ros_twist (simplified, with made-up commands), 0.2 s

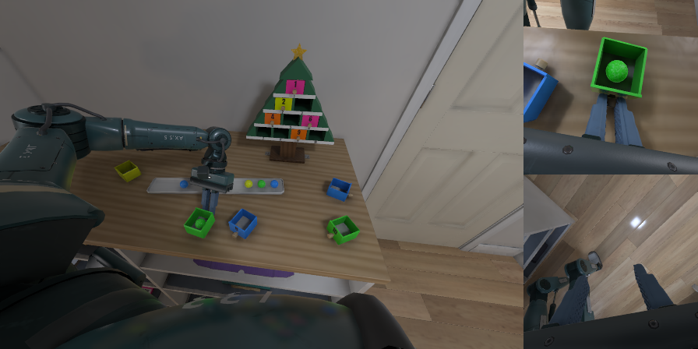R 248 -420 118, -1 0 -100, -26 -97 1, 60. L 339 323 29, -52 -6 -85, -12 99 0, 12. Base. Head 26 43. Camera 103 37 487, 66 32 -68, 44 -90 0

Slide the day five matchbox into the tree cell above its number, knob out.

right_twist: {linear: {x: 0.000, y: 0.000, z: 0.000}, angular: {x: 0.00, y: 0.00, z: 0.00}}
right_gripper: {position: 0.060}
left_twist: {linear: {x: 0.143, y: -0.076, z: 0.027}, angular: {x: -0.01, y: -0.01, z: -1.54}}
left_gripper: {position: 0.008}
cmd_vel: {linear: {x: 0.000, y: 0.000}, angular: {z: 0.00}}
head: {pan: 0.00, tilt: 0.00}
